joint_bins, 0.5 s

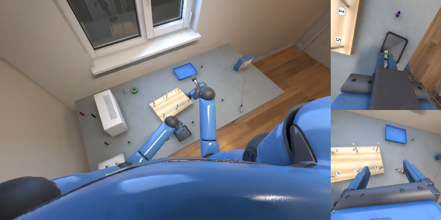R joints 10 -1 113 4 -69 139, 567 -284 250, 69 -5 -72, 35 -85 39, 94. L joints -49 8 82 4 -73 -9, 374 -150 85, 13 -27 -95, -84 -54 3, 13. Torso joints 805. Base. Camera 94 -12 931, 46 -8 -88, -18 -98 0

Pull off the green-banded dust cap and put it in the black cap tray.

128 128 128 128 128 128 255 108 135 111 114 155 155 1 128 128 128 128
